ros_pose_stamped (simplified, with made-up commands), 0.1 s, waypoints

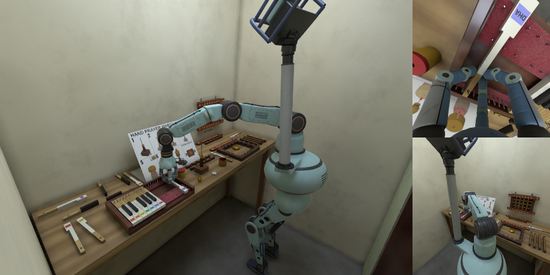R 360 569 49, -3 -3 -100, 0 100 -3, 12, tips 0 -19 146, 8 9 144, -8 8 145. Base. Camera -365 1116 649, 61 -70 -37, -75 -66 1
pose: {position: {x: 0.3602, y: 0.5692, z: 0.0490}, orientation: {x: -0.001, y: -1.000, z: 0.015, w: 0.015}}
gripper: {position: 0.0120}
thumb: {thumb_x: 0.0000, thumb_y: -0.0187, thumb_z: 0.1464}
index: {index_x: 0.0081, index_y: 0.0085, index_z: 0.1438}
middle: {middle_x: -0.0078, middle_y: 0.0085, middle_z: 0.1448}
base: {forward: 0.0000, left: 0.0000, turn_left: 0.000}

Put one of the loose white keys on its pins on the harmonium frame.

pose: {position: {x: 0.3602, y: 0.5692, z: 0.0520}, orientation: {x: -0.001, y: -1.000, z: 0.018, w: 0.011}}
gripper: {position: 0.0487}
thumb: {thumb_x: 0.0000, thumb_y: -0.0357, thumb_z: 0.1464}
index: {index_x: 0.0281, index_y: 0.0165, index_z: 0.1458}
middle: {middle_x: -0.0288, middle_y: 0.0174, middle_z: 0.1458}
base: {forward: 0.0002, left: -0.0004, turn_left: 0.000}
